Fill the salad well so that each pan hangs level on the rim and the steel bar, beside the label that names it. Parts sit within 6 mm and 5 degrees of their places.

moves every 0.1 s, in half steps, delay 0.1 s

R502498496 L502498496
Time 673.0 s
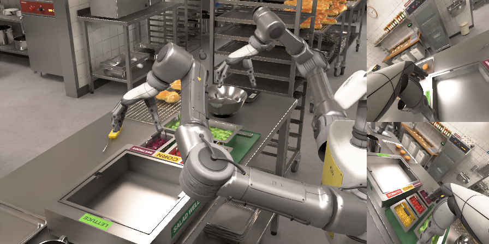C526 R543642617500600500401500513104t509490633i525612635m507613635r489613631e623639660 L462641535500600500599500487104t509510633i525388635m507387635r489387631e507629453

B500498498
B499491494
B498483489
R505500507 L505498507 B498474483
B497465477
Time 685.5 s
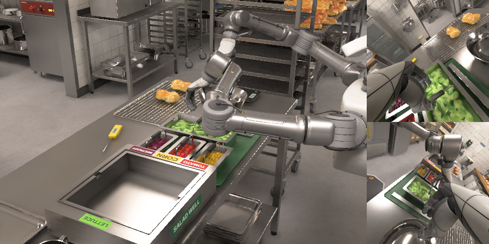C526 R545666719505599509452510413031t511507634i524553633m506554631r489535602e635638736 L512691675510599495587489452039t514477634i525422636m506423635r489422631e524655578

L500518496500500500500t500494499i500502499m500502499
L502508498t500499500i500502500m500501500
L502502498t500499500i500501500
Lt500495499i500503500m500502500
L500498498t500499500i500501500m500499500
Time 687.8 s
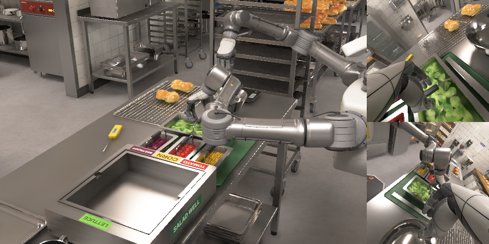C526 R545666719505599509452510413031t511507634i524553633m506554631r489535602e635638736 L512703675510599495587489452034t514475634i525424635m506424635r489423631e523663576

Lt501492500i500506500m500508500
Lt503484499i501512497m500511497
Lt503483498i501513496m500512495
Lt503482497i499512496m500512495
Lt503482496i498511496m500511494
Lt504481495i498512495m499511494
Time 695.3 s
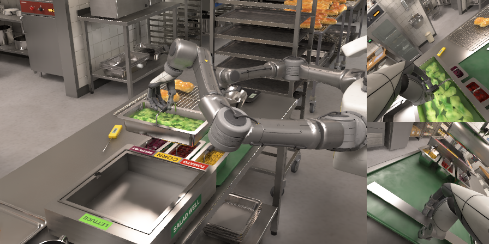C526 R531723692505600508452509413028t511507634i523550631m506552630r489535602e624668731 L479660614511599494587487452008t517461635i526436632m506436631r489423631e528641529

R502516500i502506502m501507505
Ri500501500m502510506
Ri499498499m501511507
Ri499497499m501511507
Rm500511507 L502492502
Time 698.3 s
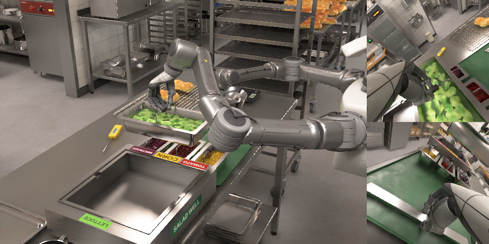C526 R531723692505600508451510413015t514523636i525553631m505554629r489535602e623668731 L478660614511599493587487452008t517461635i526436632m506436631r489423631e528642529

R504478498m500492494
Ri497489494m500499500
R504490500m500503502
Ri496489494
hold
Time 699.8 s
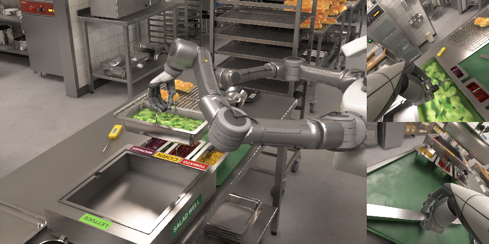C526 R530723690505600508446509416009t514526635i527553631m505548625r489535602e623668731 L479660614511599493587487452008t517461635i526436632m506436631r489423631e528641529

hold
Rt499491499i498497500m501505504
Rt496475499i497495500
Rt496475498i497495499m500504504
Ri498496499m500504504
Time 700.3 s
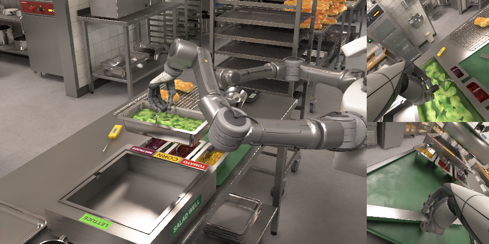C526 R530723690505600508446509416017t513518635i526551631m506550627r489535602e623668731 L478660614511599493587487452008t517461635i526436632m506436631r489423631e528642529

Rt499493499i499500501m500505505
Rt500499500i499503502m500507505
Rt500502501i500506503m501508506
Rt500503501i500507502m501510506
R504508502i499506501m501510506
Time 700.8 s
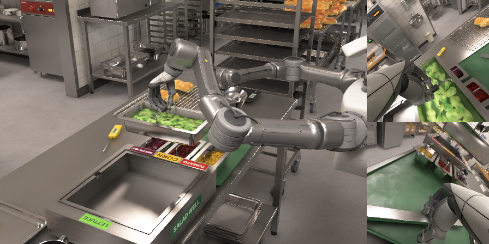C526 R530722690505600508446509416035t510500634i524552633m506551628r489535602e623668731 L479660614511599493587487452008t517461635i526436632m506436631r489423631e528641529

Rt500502500i499506501m501511506
Ri499504500
Ri500499499
R506504499i501495498
R506490499
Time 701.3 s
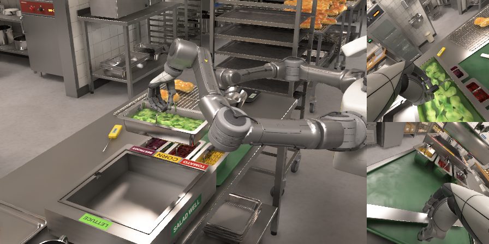C526 R530723691505600508446509417036t511503634i523559634m506552628r489535602e623668731 L479660614511599493587487452008t517461635i526436632m506436631r489423631e528642529

R504470500
R504440500i500498500m500507504e490466495
R504418500t500501500m499497500e490450495
R505422494500494500500t500502500m499493498e485460491
R505444488500488500500t500503500m500493497e481478484
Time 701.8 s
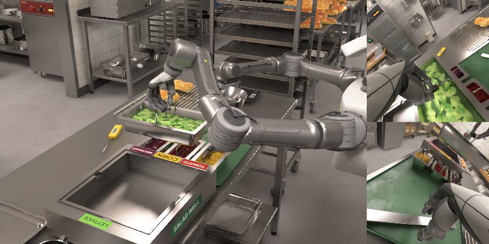C526 R530712690505600508446509416038t511504634i524554633m506562635r489535602e623661731 L478660614511599493587487452008t517461635i526436632m506436631r489423631e528641529

R503470488500488500500
R503490494500492500500m500498499
R500494498
R504498498500498500500
R506498499
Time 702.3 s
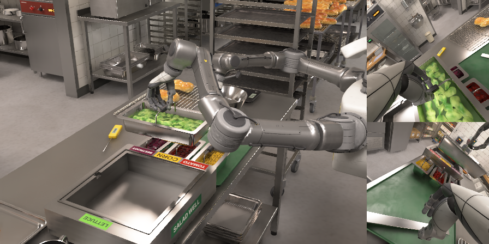C526 R529705688504600508453509412032t511506634i524553633m506554632r489535602e621658729 L478660614511599493587487452008t517461635i526436632m506436631r489423631e528642530

hold
hold
hold
hold
hold
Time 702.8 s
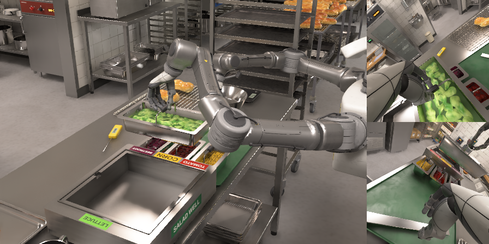C526 R529705688504600508453509412031t511506634i524553633m506554632r489535602e621658729 L478660614511599493587487452008t517461635i526436632m506436631r489423631e528642529

hold
hold
hold
hold
hold
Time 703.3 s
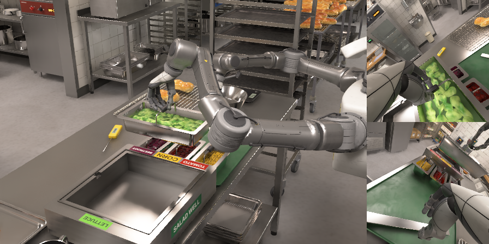C526 R529705688504600508453509412031t511506634i524553633m506554632r489535602e621658729 L478660614511599493587487452008t517461635i526436632m506436631r489423631e528642529

hold
hold
hold
R504502500500496500500
R506506501500492500500
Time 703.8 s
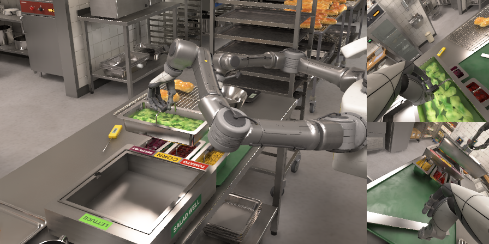C526 R529705688504600508453509412031t511506634i524553633m506554632r489535602e621658729 L478660614511599493587487452008t517461635i526436632m506436631r489423631e528642529

R508512499500486498500
R508518499500480498500
R510526499498474498500
R510532499498470498500
R510542499500472498500
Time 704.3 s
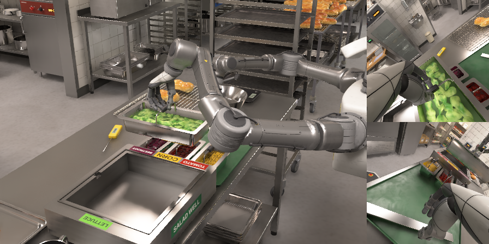C526 R530709688505600509467510406031t511506634i524553633m506554632r489535602e619661727 L478660614511599493587487452008t517461635i526436632m506436631r489423631e528642529

R508548499500478498500
R508546499
R506538501500496500500
R504528500
R504520500e495506493
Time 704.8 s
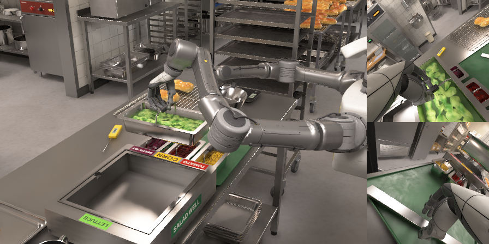C526 R531721688505599509482510402031t511506634i524553633m506554632r489535602e616668725 L478660614511599493587487452008t517461635i526436632m506436631r489423631e528642529

R504516500e493502493
R504514500e495508493
Re497512494
R504504500
Ri500503501
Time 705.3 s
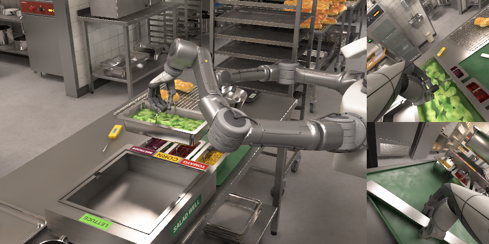C526 R531725688505599509483510402031t511506634i524552632m506554632r489535602e616670724 L478660614511599493587487452008t517461635i526436632m506436631r489423631e528642529

Ri500505502
Rt502514500m500500499
R504502502t504523500i500498498m500496496
Rt504522500m500495495
Rt504522498m500494495
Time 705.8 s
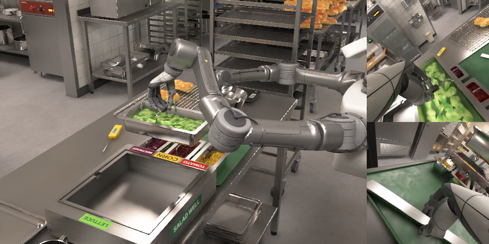C526 R531725688505599509483510402021t513516635i523552632m506553630r489535602e616670724 L479660614511599493587487452008t517461635i526436632m506436631r489423631e528642530

Rt504524497i499494496m499492494
Ri498491495m499490493
Ri498489494m500490493
Rm502490492
Ri497489493
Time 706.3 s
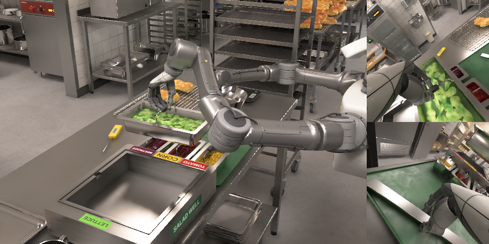C526 R531725688505599510482511402019t513518636i524552630m504552628r489535602e616670724 L478660614511599493587487452008t517461635i526436632m506436631r489423631e528642530

Rm502490492
hold
hold
R504494502
R504486502
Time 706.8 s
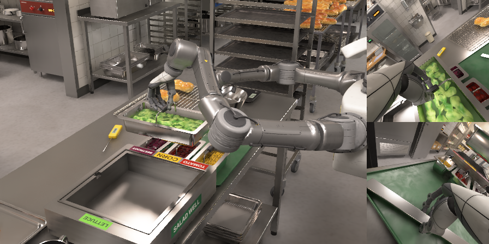C526 R531725688505599510482510402018t513516636i527550629m504551627r489535602e616670724 L478660614511599493587487452008t517461635i526436632m506436631r489423631e528642530

R504476502
R506468501
R506470499
R504476498
R504486500
